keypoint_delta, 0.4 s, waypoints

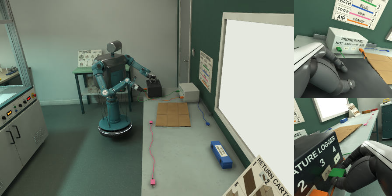R -76 816 2121, 84 54 3, 8 -7 -99, 11, tips 18 29 124, 16 63 125, 7 45 62. L 33 733 2150, 4 52 -86, -100 2 -4, 12, tips 17 -27 124, 16 -65 126, 6 -43 74. Base. Camera 867, -2 39 92, 100 5 0

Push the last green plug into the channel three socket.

R503500500501500489499501510t500521493i503479492m500500501 L500509497494504503503504503t496500500i498499500m499500500 B500500500
